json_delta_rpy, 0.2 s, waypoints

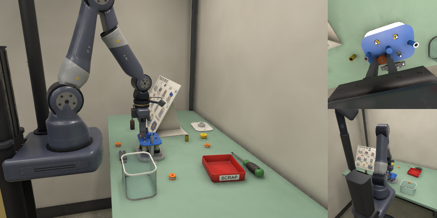R 343 72 908, 0 0 -100, 1 -100 0, 25. Base. Camera 212 -859 1276, 23 94 -27, 97 -23 0

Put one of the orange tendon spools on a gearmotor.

{"arm": {"position": {"x": -0.1, "y": -0.3, "z": -2.4}, "grip": 0.36}, "base": {"forward": 0.1, "left": 0.0, "turn_left": 0.0}}
